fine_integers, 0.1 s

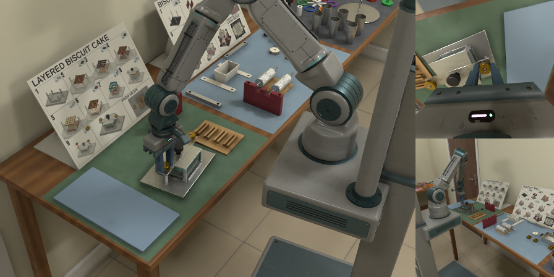R 459 216 890, 0 0 -100, 28 96 0, 26. Base. Camera -144 1244 1982, 32 -70 -64, -91 -42 1
45907,21555,88967,-4435,-31086,-32,2611,0,0,0

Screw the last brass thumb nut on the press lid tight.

45864,21434,88954,-11840,-29086,-37,1009,1,1,0
